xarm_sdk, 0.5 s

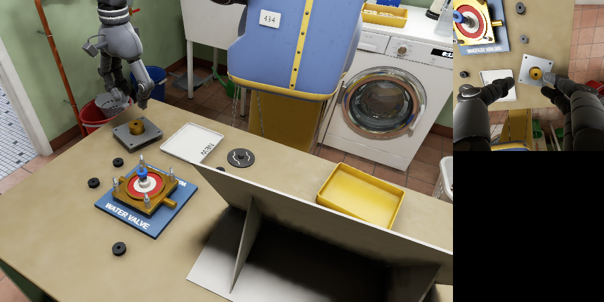R 565 -282 154, 0 0 -100, -28 -96 0, 53, tips 0 -38 177, 15 37 178, -15 37 178. Camera 1090 161 552, -71 -25 -66, -36 93 3
arm.set_servo_cartesian([564.7, -281.6, 153.6, -179.9, 0.3, -16.1])
arm.set_gripper_position(295)
arm.move_thumb(0.0, -38.4, 176.7)
arm.move_index(15.2, 37.0, 178.1)
arm.move_middle(-15.2, 36.9, 178.3)

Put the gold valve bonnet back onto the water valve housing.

arm.set_servo_cartesian([547.0, -294.3, 89.6, -180.2, 0.4, -27.2])
arm.set_gripper_position(302)
arm.move_thumb(0.0, -38.5, 176.6)
arm.move_index(15.2, 37.3, 177.9)
arm.move_middle(-15.2, 37.2, 178.2)
